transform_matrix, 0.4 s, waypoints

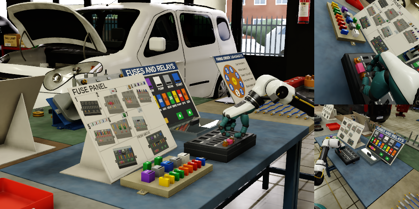R 536 -312 61, 15 -1 -99, 99 -2 15, 7, tips 18 32 106, 18 63 108, 7 44 70, -10 41 61, -22 40 56. Base. Camera 1089 1041 457, -21 -96 -19, -98 21 1
matrix: 0.019 0.989 0.145 0.536 1.000 -0.017 -0.014 -0.312 -0.011 0.146 -0.989 0.061; gripper: 0.007; thumb: 0.018 0.032 0.106; index: 0.018 0.063 0.108; middle: 0.007 0.044 0.070; ring: -0.010 0.041 0.061; little: -0.022 0.040 0.056
base: 0.000 0.000 0.000

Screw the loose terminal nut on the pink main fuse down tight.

matrix: -0.665 0.739 0.106 0.537 0.746 0.658 0.100 -0.311 0.004 0.146 -0.989 0.062; thumb: 0.018 0.031 0.107; index: 0.017 0.063 0.108; middle: 0.006 0.044 0.074; ring: -0.010 0.040 0.065; little: -0.022 0.039 0.059
